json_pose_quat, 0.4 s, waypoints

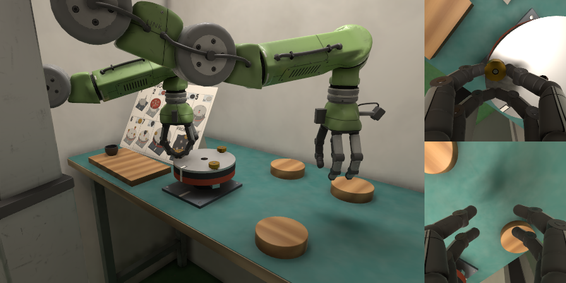R 372 -429 140, 0 0 -100, -84 -55 0, 49, tips 18 -33 147, 18 33 146, -18 33 147, -18 -32 147. L 351 -8 108, 0 0 -100, 51 -86 0, 21, tips 19 18 146, 18 -19 146, -18 -4 141, -18 6 141. Base. Camera -304 -528 406, 81 50 -30, 52 -85 -2
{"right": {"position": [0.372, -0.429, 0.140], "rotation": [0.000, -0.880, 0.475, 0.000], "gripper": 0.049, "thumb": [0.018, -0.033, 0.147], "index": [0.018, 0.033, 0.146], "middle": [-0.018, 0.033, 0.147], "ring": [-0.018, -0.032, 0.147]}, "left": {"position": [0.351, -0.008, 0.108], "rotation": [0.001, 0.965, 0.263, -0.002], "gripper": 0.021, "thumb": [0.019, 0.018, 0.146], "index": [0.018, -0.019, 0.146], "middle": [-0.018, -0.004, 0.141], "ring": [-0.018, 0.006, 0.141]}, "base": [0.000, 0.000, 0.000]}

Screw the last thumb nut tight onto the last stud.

{"right": {"gripper": 0.050, "ring": [-0.018, -0.033, 0.147]}, "left": {"position": [0.350, -0.004, 0.109], "rotation": [0.000, 0.987, 0.162, 0.001], "gripper": 0.006, "thumb": [0.019, -0.007, 0.133], "index": [0.018, 0.019, 0.125], "middle": [-0.018, 0.017, 0.128], "ring": [-0.018, -0.017, 0.128]}}
